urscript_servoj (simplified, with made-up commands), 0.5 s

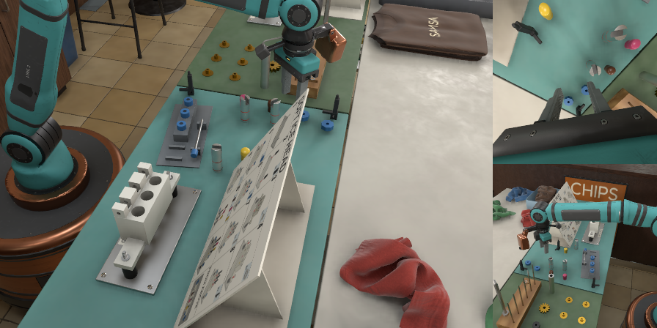R joints -10 19 80 0 81 -43, 837 131 918, 0 0 -100, -79 61 0, 46. Camera 1051 -753 1572, -25 67 -70, 93 36 0
servoj([-0.1676, 0.3296, 1.3998, -0.0028, 1.4104, -0.7503])
rq_move(148)

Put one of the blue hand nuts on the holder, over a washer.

servoj([-0.2400, 0.3939, 1.4171, -0.0045, 1.3265, -0.7743])
